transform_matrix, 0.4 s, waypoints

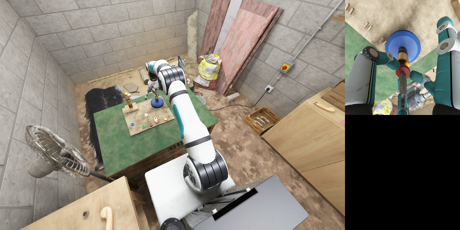R 765 -46 139, 0 0 -100, 99 -10 0, 26, tips 0 -21 132, 94 -30 144, 13 17 132, -13 17 132, -94 -30 143. Base. Camera 10 156 895, 53 -25 -81, -42 -91 0
matrix: 0.102 0.995 -0.004 0.765 0.995 -0.102 -0.004 -0.046 -0.005 -0.004 -1.000 0.139; gripper: 0.026; thumb: 0.000 -0.021 0.132; index: 0.094 -0.030 0.144; middle: 0.013 0.017 0.132; ring: -0.013 0.017 0.132; little: -0.094 -0.030 0.143
base: 0.000 0.000 0.000

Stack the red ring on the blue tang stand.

matrix: 0.102 0.995 -0.002 0.765 0.995 -0.102 -0.004 -0.046 -0.004 -0.002 -1.000 0.123; gripper: 0.029; thumb: 0.000 -0.022 0.132; index: 0.093 -0.030 0.144; middle: 0.014 0.019 0.131; ring: -0.014 0.018 0.131; little: -0.094 -0.030 0.144
